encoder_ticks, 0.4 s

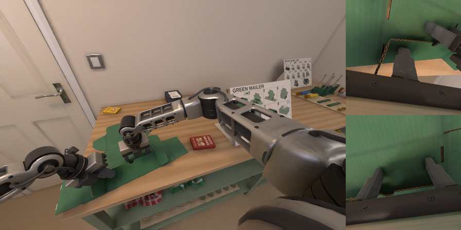R joints 82 20 -104 87 -105 71 -108, 480 -55 16, 15 0 -99, 0 -100 0, 79. L joints 65 41 -82 104 -100 59 -119, 430 57 42, 8 -48 -88, 0 -88 48, 0. Torso joints 454. Base. Head -29 35. Camera 115 -42 484, 72 -39 -58, -48 -88 0
2986,2274,869,3036,857,2852,814,79,2788,2514,1114,3234,906,2719,692,0,454,0,0,2048,1722,2452

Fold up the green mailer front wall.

2971,2271,861,3024,853,2840,805,79,2744,2640,1103,3500,636,2682,941,0,453,0,0,2048,1722,2452
